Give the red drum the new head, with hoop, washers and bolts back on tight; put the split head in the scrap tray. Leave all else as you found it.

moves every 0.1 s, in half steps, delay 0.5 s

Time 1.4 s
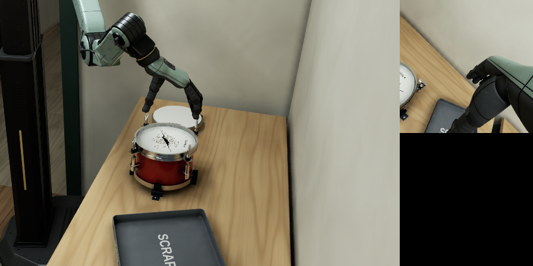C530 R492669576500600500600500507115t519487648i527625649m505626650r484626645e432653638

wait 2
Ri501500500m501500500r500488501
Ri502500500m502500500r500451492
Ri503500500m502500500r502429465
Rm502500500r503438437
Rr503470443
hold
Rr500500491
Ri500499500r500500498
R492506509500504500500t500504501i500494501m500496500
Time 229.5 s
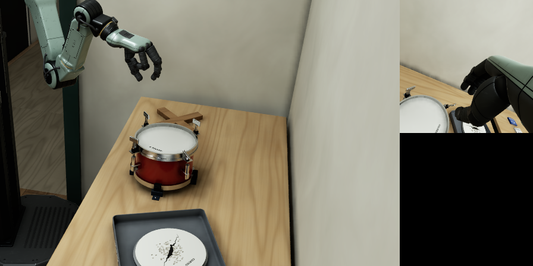C530 R471668629534593489585465462039t519527649i531586650m508586650r486549579e391695680

R475546471506500520500
R472550468506500522500
R477544472505500518500
R484532479503500514500
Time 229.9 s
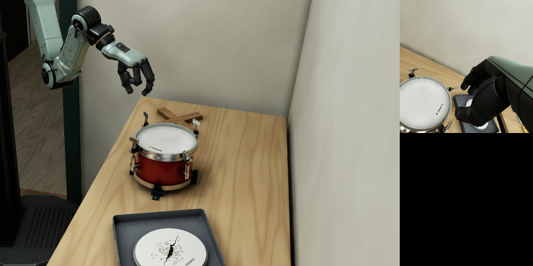C530 R464679622520598494590480460039t519527649i530586650m508586650r486549579e390694678

R491516489
hold
hold
hold
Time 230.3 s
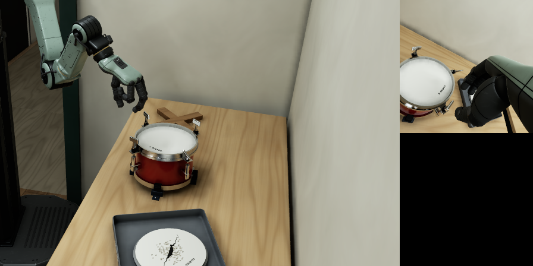C530 R458690616504600499591496459039t519527649i531586650m508586650r486549579e390693675

R517490494501494496500t500503500i500497500m500499500
R534480485504488493500i500499500m501500500
R550472476507484487500t501509499i500496499m500497499r500500499
R563466472510478484500t500501500i500498500m500499500r500500501
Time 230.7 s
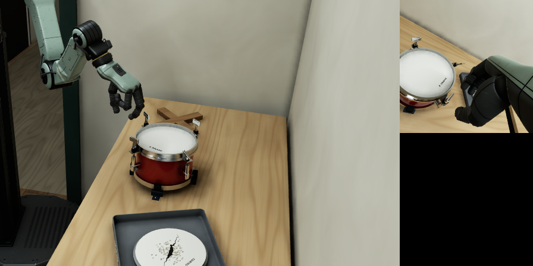C530 R456693614500600500591500460039t519527649i531586650m508586650r486549579e390693674

R571460469511474483500t500501500
R577458466512472481500t500507498i500495499m500496499r500500499
R576458464512472481500t500499500i500499500m500498500r500499500
R571460466512474481500r500499500
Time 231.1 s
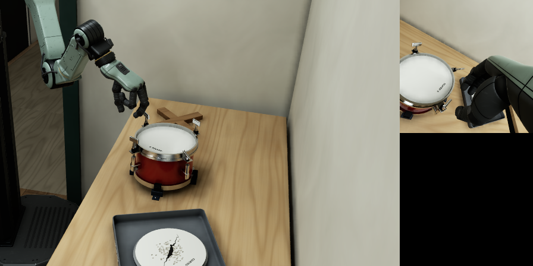C530 R461690612504600502594497465036t519529649i530584650m508585650r486549579e392691671

R562466470511478486500r500500501
R549472478508482488500i500501500
R542476482507484490500
R542478482508486491500
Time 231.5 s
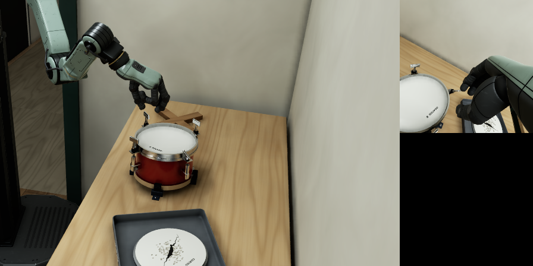C530 R478681605514598513598488484027t520535648i530580649m508582649r486549579e399680658

R539480482508486491500
R536482482507486493500
R536480482507486493500
R534480485507488493500
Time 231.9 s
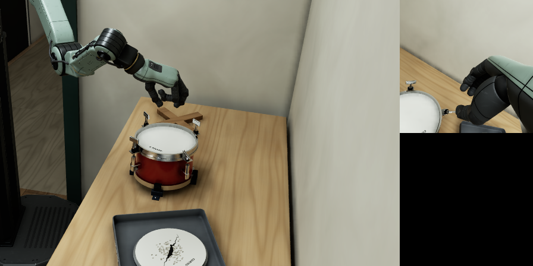C530 R491674600520595524598479499031t519531648i531581650m508582649r486548580e407666647

R529484487506490494500
R524488490504492496500
R514492494
hold
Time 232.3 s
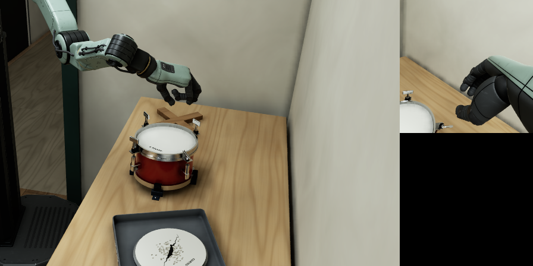C530 R500670596522592532596474509031t519531648i531581650m508582649r486548580e412653639

hold
hold
R499502501
R500510500e500510500
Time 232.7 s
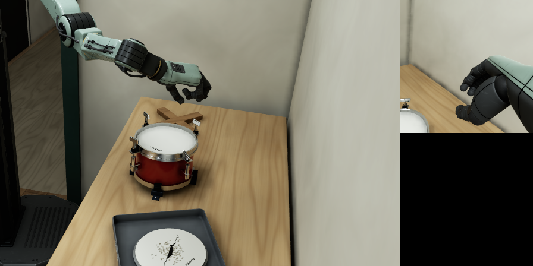C530 R506667593523590538594470515031t519531648i531581650m508582649r486548580e417637633

R500522500e501520499
R500534500e501532499
R500542500e500538500
R501546501e500538500
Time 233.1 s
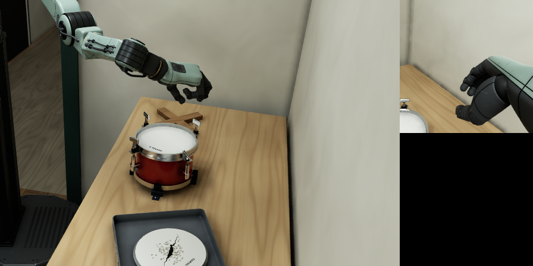C530 R506667593523590538594470515031t519531648i531581650m508582649r486548580e417635633

R500542503e500536500
R499532501e500532500
R500524500e501528499
R500528500e501530499
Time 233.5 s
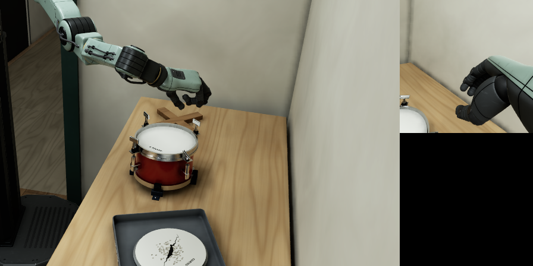C530 R506673593523590538594470515031t519531648i531581650m508582649r486548580e417640633

R500532500e501532499
R500534500e500534500
R500532500e500534500
R499532501e500534500
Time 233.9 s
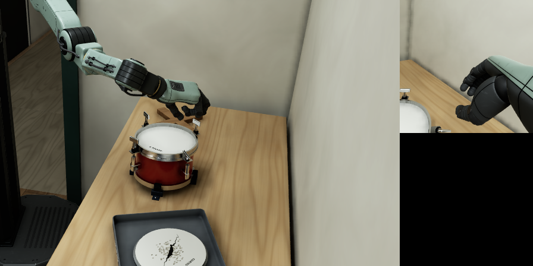C530 R506681593523590538594470515031t519531648i531581650m508582649r486548580e417648633

R499530501e501530499
R500528500e501528499
R500530500e501532499
R500534500e501534499
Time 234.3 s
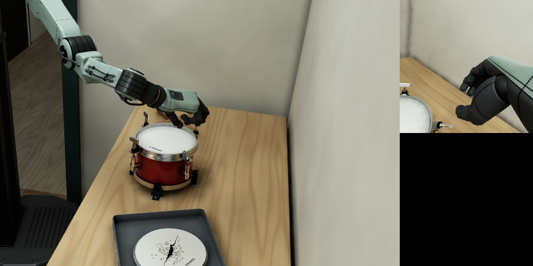C530 R506688593523590538594470515031t519531648i531581650m508582649r486548580e417655633

R500534500e501534499
R500534500e501536499
R499536501e500538500
R500532503e500534500
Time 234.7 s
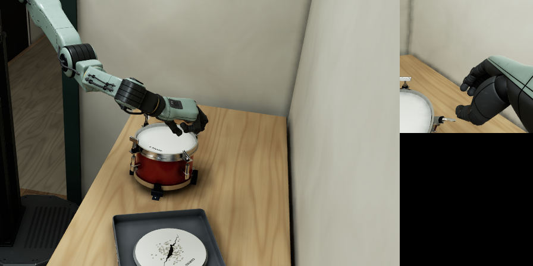C530 R506695593523590538594470515031t519531648i531581650m508582649r486548580e417662633

R501530501e501528499
R500530500e501530499
R500528500e501532499
R500518500e501530499
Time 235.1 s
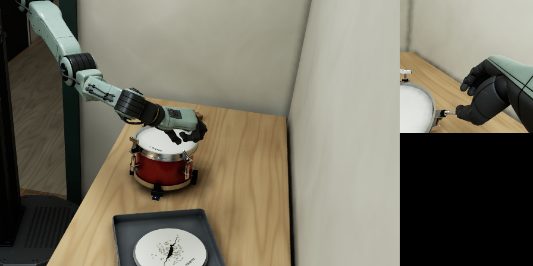C530 R506703593523590538594470515031t519531648i531581650m508582649r486548580e417669633

Re501518499
R499500501
hold
hold
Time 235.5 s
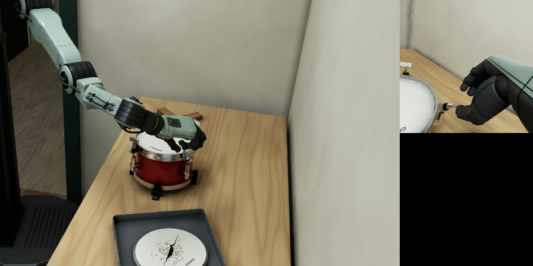C530 R506710593523590538594470515031t519531648i531581650m508582649r486548580e417676633

hold
R500508506497504500500
R499514513496508502500
R499520516496508502500
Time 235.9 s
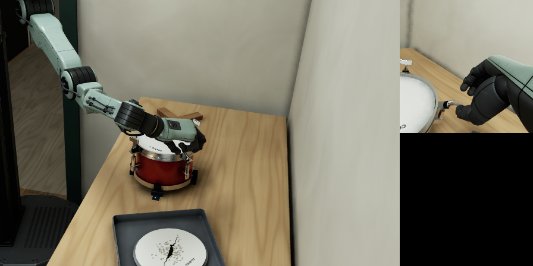C530 R506711593523590538594470515031t519531648i531581650m508582649r486548580e417681633

R502518516497506500500
R505522513499504499500
R504524510
R504518507500502500500
R502512504
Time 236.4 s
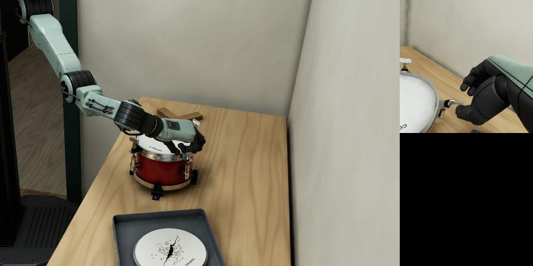C530 R506713594524590535595471512031t519531648i531581650m508582649r486548580e416687635

R501506501
hold
hold
hold
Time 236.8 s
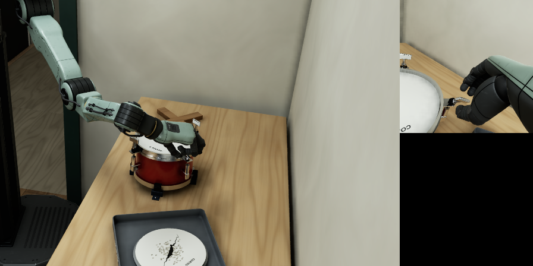C530 R506717597525591533595470510031t519531648i531581650m508582649r486548580e416694639

Rt500503500i500497500m500497500
Rt500504500i500495500m500496500
Rt500504500m500496500
Rt500504500i500495500m500496500
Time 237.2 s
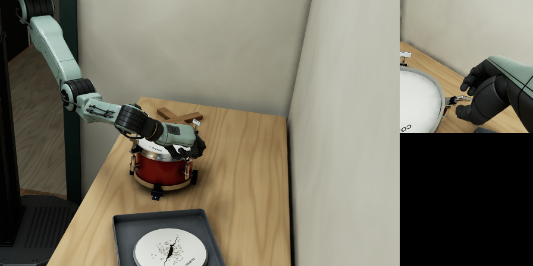C530 R507719598525591533595470509031t519531648i531581650m508582649r486548580e416695640

Rt500503500i500495500m500496500
Rt500503500i500495500m500496500
Rt500503500i500495500m500496500
Rt500504500i500495500m500496500
Ri500495500m500496500
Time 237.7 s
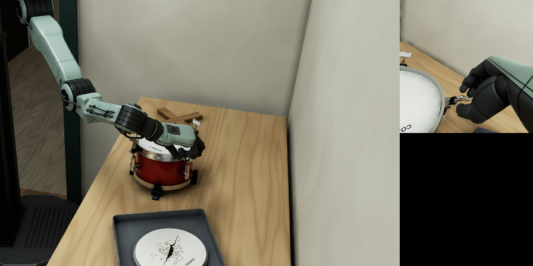C530 R507719598525591533595470509023t520535648i531577650m508578649r486548580e416695640

Rt500504500i500495500m500501500
Rt500504500i500495500
Ri500495500m500502500
Rt500504500i500496500
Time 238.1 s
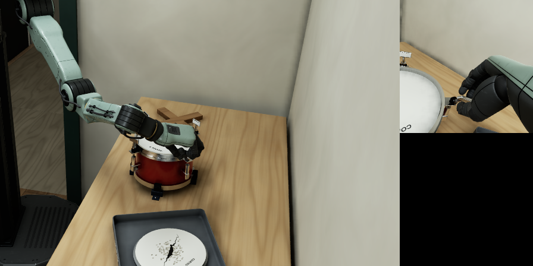C530 R507719598525591533595470509015t520538648i531571650m508574650r486548580e416695640

Rt500502499i500498499m500499499
Rt500507498i499497498m500497499r500500498
Rt501511496i498495497m500494498r500500496
Rt501512496
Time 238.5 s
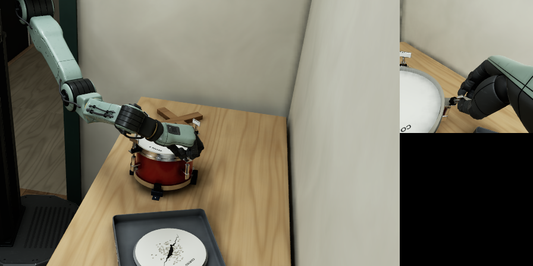C530 R507719598525591533595470509007t520543649i531565650m508574650r486548580e416695640

Ri498493498r500500496
Rr500500497
Ri499492497r500500497
Rr500501497
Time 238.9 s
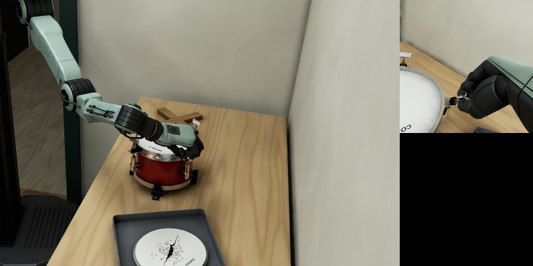C530 R507719598525591533595470509005t520544648i531564650m508573649r486549579e416695640

hold
Rr500501497
R500496503493500502500
R502490510480500506500r500501497
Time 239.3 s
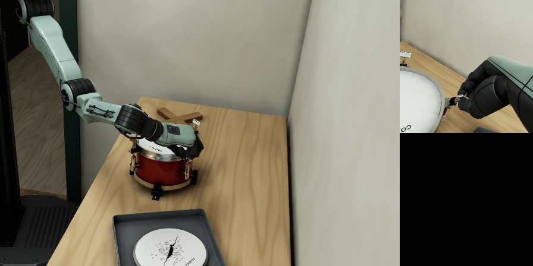C530 R507719598525591533595470509003t520545648i530565650m508571649r486549574e416695640

R503484517470500508500
R503484520468500508500
R505486518468500508500r500501498
R506488520466500509500
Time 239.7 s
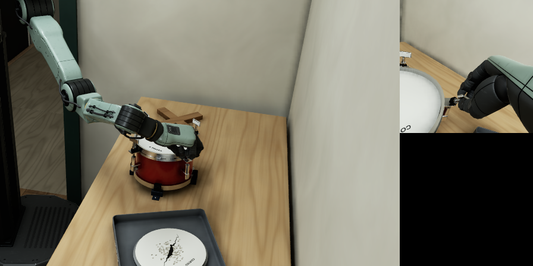C530 R507719598525591533595471509003t520545648i531564650m508571649r486550571e416695640

R505488518468500508500
R505494515469500506500
R504498510470502508500
R504502507470502508500
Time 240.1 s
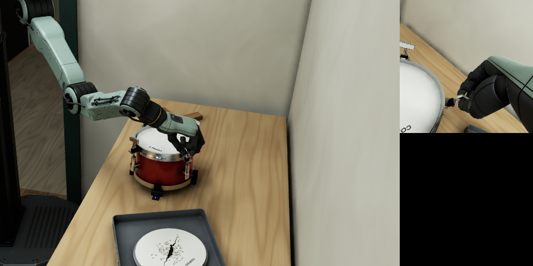C530 R507716600520597512597478514003t520545648i531564650m508571649r486551568e417700645

R504502507469500506500
R502502507469500506500
R503502506475500506500
R503504503
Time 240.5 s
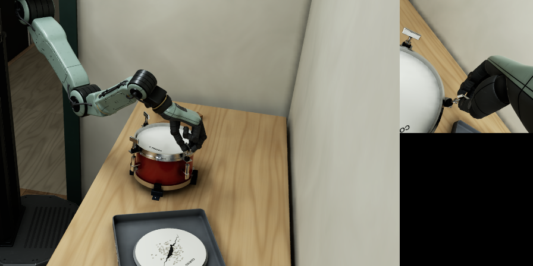C530 R508715602515598487598488518003t520545648i531564650m508571649r486551567e420705652

R501506499496500502500
R500510497
R499510499t503511497
hold
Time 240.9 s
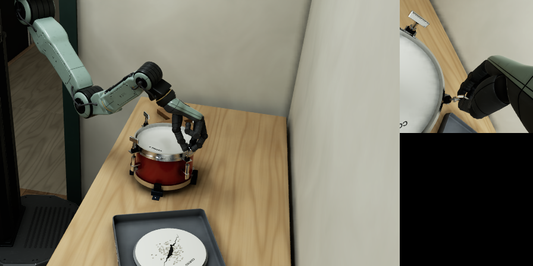C530 R509715603510593466598497519003t520545648i531564650m508571649r486551567e422710658

hold
hold
R500500500
R499496501503500503500
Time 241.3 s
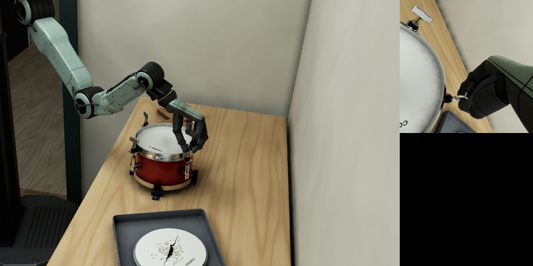C530 R509716603509592462598498519003t519545648i531564650m508571649r486551567e423711660

R490494513513500510500
R482494522522500515500
R486498517516500512500
R494500506
